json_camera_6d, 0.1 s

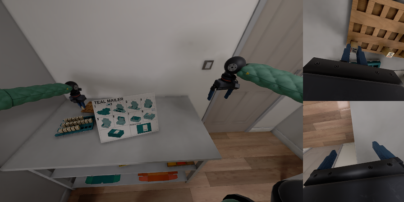R 431 -23 655, 0 78 63, -99 9 -12, 110. L -627 51 921, 0 78 63, 100 5 -6, 19. Base. Camera 1477, 0 -77 -63
{"right": {"position": [0.431, -0.023, 0.655], "rotation": [0.147, 0.623, -0.768, -0.989, 0.092, -0.115], "gripper": 0.110}, "left": {"position": [-0.627, 0.051, 0.921], "rotation": [0.073, -0.628, 0.775, 0.997, 0.046, -0.056], "gripper": 0.019}, "base": [0.000, 0.000, 0.000]}

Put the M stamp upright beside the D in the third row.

{"right": {"position": [0.431, -0.023, 0.655], "rotation": [0.147, 0.623, -0.768, -0.989, 0.091, -0.116], "gripper": 0.110}, "left": {"position": [-0.625, 0.031, 0.902], "rotation": [-0.004, -0.629, 0.777, 1.000, -0.002, 0.003], "gripper": 0.009}, "base": [0.000, 0.000, 0.000]}
